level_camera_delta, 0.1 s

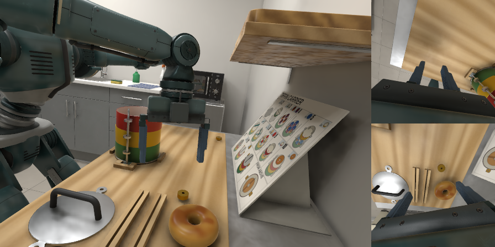R -8 178 394, 3 99 -12, 98 0 22, 110. L -52 164 926, 0 100 0, -1 0 -100, 41. Base. Camera 1127, 3 26 97, 99 -11 0

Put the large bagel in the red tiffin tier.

R529523461498492499500 L500500500 B500500500
